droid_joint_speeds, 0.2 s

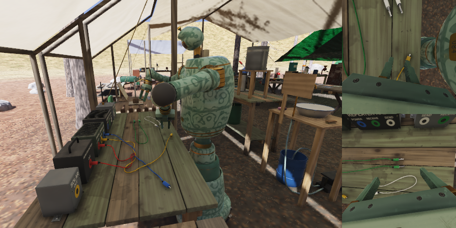R joints 22 72 -8 137 105 -107 68, 396 -324 182, 37 11 -92, 24 -97 -2, 110. L joints 90 34 -111 136 83 -65 22, 270 41 71, -7 -38 -92, -98 20 -1, 31. Torso joints 340. Base. Camera 427 1017 447, -19 -94 -29, -98 20 -1

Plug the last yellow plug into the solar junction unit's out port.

[0.02, -0.01, -0.01, 0.00, 0.00, -0.01, 0.01, 0.00, -0.03, -0.09, -0.09, 0.13, 0.08, -0.01, -0.46, 0.72, 0.000, 0.000, 0.000, 0.00]
